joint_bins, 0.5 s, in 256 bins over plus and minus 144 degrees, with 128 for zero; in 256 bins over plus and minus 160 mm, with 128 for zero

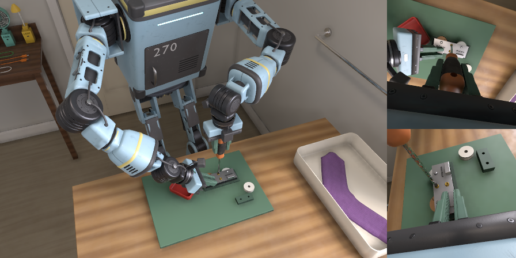R joints 97 33 -129 86 2 16 -112, 489 -89 46, 15 75 -65, 98 -20 0, 10. L joints 98 2 -90 76 -97 88 -116, 472 -49 185, -2 1 -100, 18 98 1, 32. Torso joints 481. Base. Camera 993 -451 942, -61 35 -72, 51 86 -1

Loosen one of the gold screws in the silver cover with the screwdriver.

128 128 128 128 128 128 128 0 126 129 131 129 125 130 184 0 127 128 128 128
